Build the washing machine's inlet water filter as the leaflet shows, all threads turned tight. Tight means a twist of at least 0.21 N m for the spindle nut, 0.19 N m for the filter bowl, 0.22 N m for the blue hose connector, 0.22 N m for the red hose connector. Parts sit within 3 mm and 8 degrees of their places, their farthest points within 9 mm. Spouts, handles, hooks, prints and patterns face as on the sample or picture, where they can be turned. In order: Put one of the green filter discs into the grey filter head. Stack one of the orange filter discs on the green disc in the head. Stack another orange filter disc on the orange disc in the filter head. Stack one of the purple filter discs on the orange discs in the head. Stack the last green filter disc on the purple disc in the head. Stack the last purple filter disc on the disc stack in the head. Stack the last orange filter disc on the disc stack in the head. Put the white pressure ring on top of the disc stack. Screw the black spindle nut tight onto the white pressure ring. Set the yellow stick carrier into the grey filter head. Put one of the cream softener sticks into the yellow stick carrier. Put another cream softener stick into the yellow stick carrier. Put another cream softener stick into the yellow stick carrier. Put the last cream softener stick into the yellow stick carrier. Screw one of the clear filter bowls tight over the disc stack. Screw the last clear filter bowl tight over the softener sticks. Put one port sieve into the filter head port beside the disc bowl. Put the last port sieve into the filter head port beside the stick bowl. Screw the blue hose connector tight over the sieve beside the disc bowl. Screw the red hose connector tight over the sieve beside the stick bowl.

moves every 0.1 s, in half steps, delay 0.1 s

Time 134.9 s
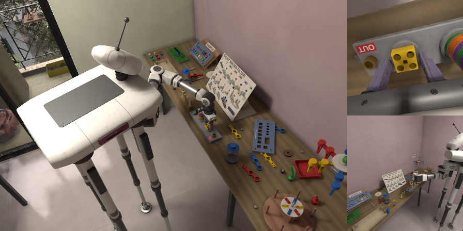C545 R524822539500600500461500592054e448747586

R498396504498498500497
R487396528498488500500
R473412555500478500500
R460448583500466500500
R451482603500456502488
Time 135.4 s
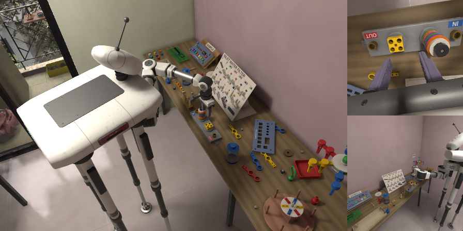C545 R520798547501600500451500587051e440734585

R447500611500452502500
R447504611500454500494
R447504611500454500500
R447502611500454500495
R447502611500454500500
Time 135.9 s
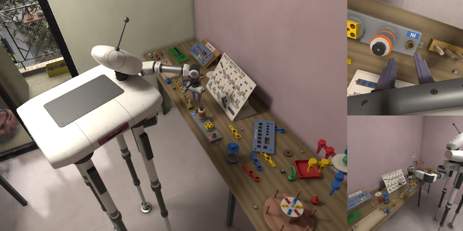C545 R506797577500600499418501558028e417734583

R449510605502456500500
R462542577502468502500
R479574545502482502500
R492574518500492500500
R498554504500498500497
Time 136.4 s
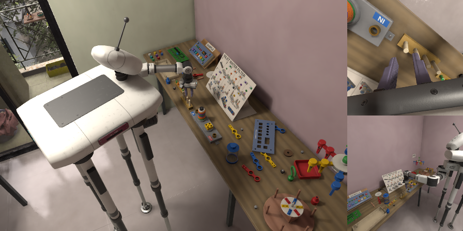C545 R496808598500600499405500531028e408738581

R500526500502500500497
R502508498502500500497
hold
R500500500
hold
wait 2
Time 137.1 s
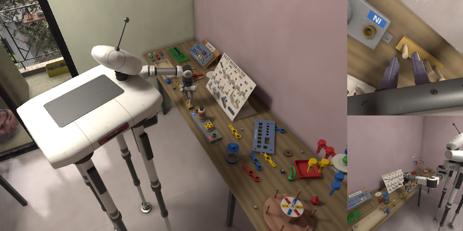C545 R496814598500600500405500531025e408742582

R500514498
R500530498
R500536498
R498534500
R500520500
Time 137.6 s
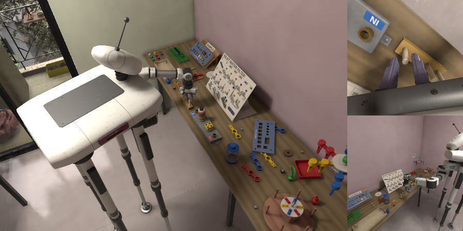C545 R496820598500600500405500531025e408744582

R500506500
hold
R498500500500500500483
hold
R500500500
hold
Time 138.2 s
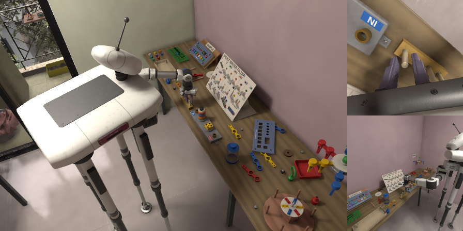C545 R496821598500600500405500531025e408746582

hold
hold
hold
hold
R500500500500500500490
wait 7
R500480500e494496498
R500456500e496488498
R500436500e492474496
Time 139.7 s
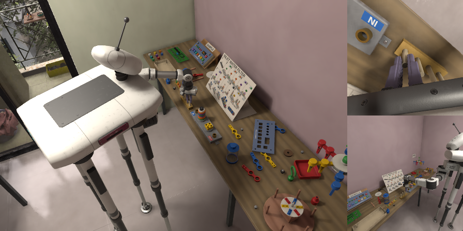C545 R496820598500600500405500531010e408745582

R500424498e494458494
R500404498e494450492
R504390494
R513394474500502500500
R525412445
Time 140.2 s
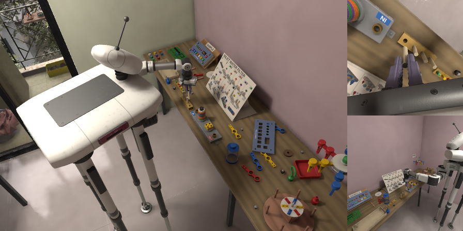C545 R496796597500600500405500531010e407734580

R536446417500504500500
R543480399498504500500
R547500391498504500500
R549506389498506500500
R549506389500506498500
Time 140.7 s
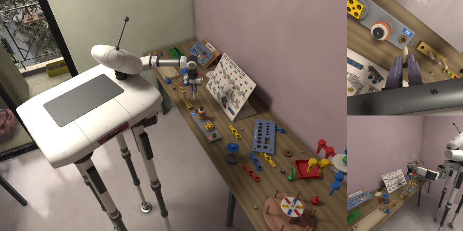C545 R505784575500600500406500534010e415726581

R547506391500504498500
R547512393498504500500
R543524399498504500500
R530558429
R515586464500502498500
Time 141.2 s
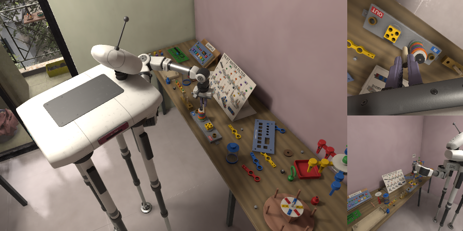C545 R518787545500600500408500538010e436723583

R506582488
R502558498
R500528500
hold
hold
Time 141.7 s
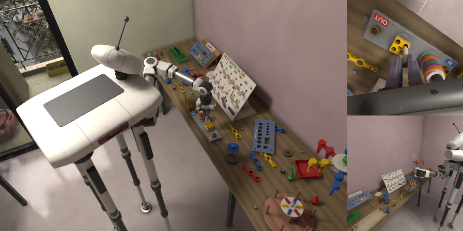C545 R520804540500600500408500539010e442730585

hold
hold
R498508502
R498516502500500502500
R498518500
R500518500
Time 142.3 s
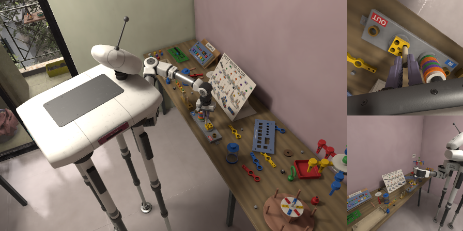C545 R520806541500600500408500539010e443731585

R500520500
R500522500
R500522500
R500520500
R500512500
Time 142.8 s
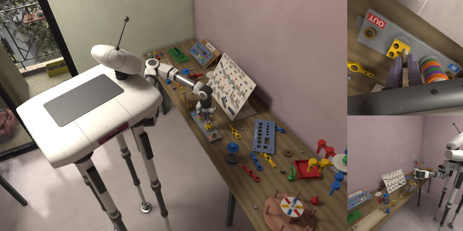C545 R520812541500600500408500539010e444734585

hold
hold
R498504500498500500510
hold
hold
hold
